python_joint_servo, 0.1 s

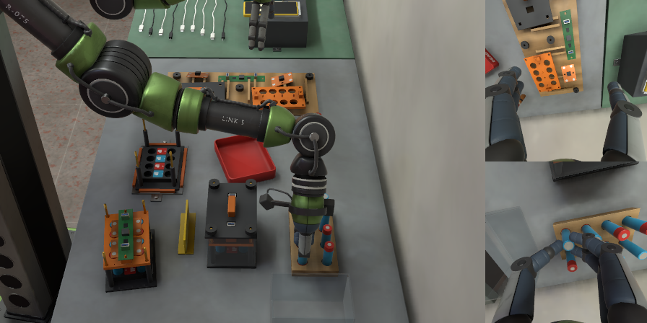R joints -2 36 46 -36 -82 -88, 676 -254 75, 0 7 -100, -9 99 7, 8, tips 0 -12 145, 12 13 146, -12 13 146. L joints 6 7 106 -40 -101 -113, 502 335 173, 0 0 -100, 9 100 0, 126, tips 0 75 145, 12 -74 147, -12 -74 147. Torso joints 783. Base. Camera 705 -1015 1004, -14 71 -69, 98 19 0
right.servo_j([-0.037, 0.633, 0.810, -0.634, -1.432, -1.531])
right.gripper.move(0.008)
right.move_thumb(0.000, -0.012, 0.145)
right.move_index(0.012, 0.013, 0.146)
right.move_middle(-0.012, 0.013, 0.146)
left.servo_j([0.106, 0.127, 1.849, -0.696, -1.759, -1.974])
left.gripper.move(0.126)
left.move_thumb(0.000, 0.075, 0.145)
left.move_index(0.012, -0.074, 0.147)
left.move_middle(-0.012, -0.074, 0.147)
torso.move(0.783)
base.move(0.000, 0.000, 0.000)

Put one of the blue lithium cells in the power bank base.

right.servo_j([-0.037, 0.633, 0.817, -0.634, -1.437, -1.535])
right.gripper.move(0.000)
right.move_thumb(0.000, -0.001, 0.140)
right.move_index(0.012, 0.003, 0.142)
right.move_middle(-0.012, 0.003, 0.142)
